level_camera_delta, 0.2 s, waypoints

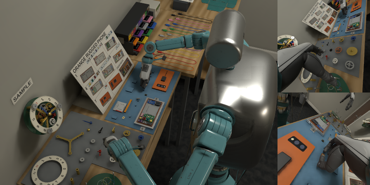R 29 1248 1212, 0 100 0, -37 0 -93, 8, tips 18 31 106, 18 63 107, 7 44 74. L -111 1103 668, 0 100 0, 50 0 -87, 96, tips 15 12 123, 21 -106 124, 4 -106 125. Base. Camera 1253, -1 73 68, 100 1 0

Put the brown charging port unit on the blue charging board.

R500500500500501501499t500500500i500500500m500500500 L500500500500499500500 B500500500
